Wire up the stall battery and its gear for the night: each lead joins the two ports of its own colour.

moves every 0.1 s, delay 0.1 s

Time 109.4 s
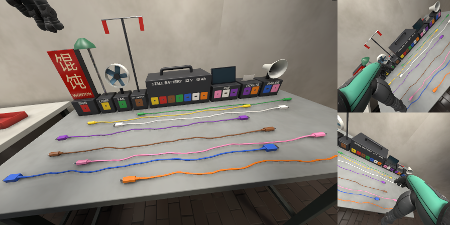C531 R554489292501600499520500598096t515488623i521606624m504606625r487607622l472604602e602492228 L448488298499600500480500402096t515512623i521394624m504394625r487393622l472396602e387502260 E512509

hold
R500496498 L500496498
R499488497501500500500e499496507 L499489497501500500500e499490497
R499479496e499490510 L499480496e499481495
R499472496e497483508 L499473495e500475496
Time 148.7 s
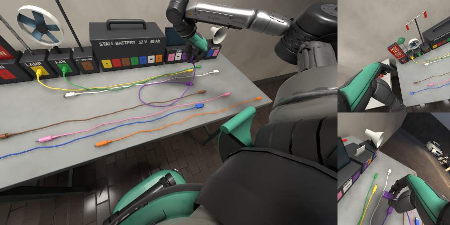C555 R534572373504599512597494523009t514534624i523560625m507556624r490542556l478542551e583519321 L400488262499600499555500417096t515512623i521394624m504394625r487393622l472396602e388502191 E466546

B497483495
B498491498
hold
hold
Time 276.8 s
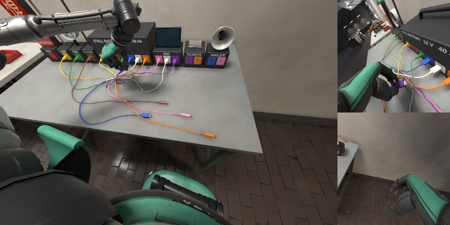C557 R616508268500600500559500581024t515527624i524566625m506566625r490540566l479539559e619519190 L441572360494599510599507490009t512468624i524443626m506445625r490457556l478458551e400518303 E521546

L477493511501470501500e515480506
L486495507501481500500e509487503
hold
L499500500
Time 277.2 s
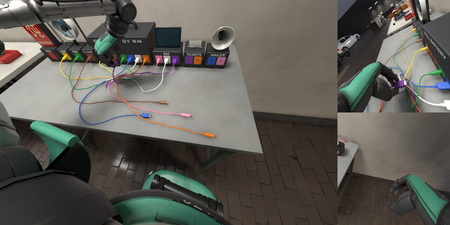C557 R616508268500600500559500581024t515527624i524566625m506566625r490540566l479539559e619519190 L434570362491599509598507519009t512468624i524443626m506445625r490457556l478458551e404513304 E521546

hold
hold
hold
B500494496
B499483489
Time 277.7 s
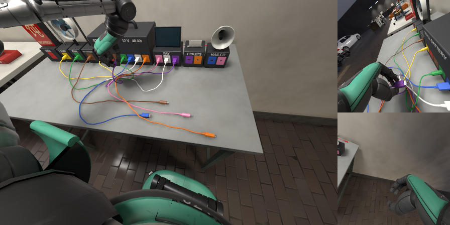C557 R616508268500600500559500581024t515527624i524566625m506566625r490540566l479539559e620519190 L434570363491599509598507518009t512468624i524443626m506445625r490457556l478458551e404513304 E521546

B498470481
B497460475
B497451470
B496446466
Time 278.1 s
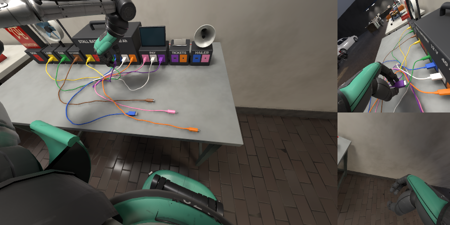C557 R616508268500600500559500581024t515527624i524566625m506566625r490540566l479539559e619519190 L434570363491599509598507518009t512468624i524443626m506445625r490457556l478458551e404513304 E521546

B495444465
B495446465
B496450468
B497457472
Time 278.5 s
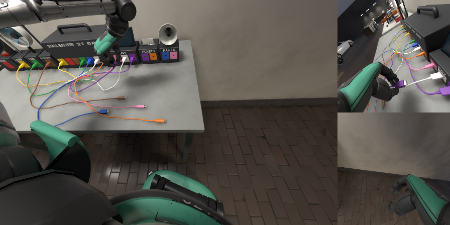C557 R616508268500600500559500581024t515527624i524566625m506566625r490540566l479539559e619519191 L434570363491599509598507518009t512468624i524443626m506445625r490457556l478458551e403513304 E521546

B498466478
B499477485
hold
hold
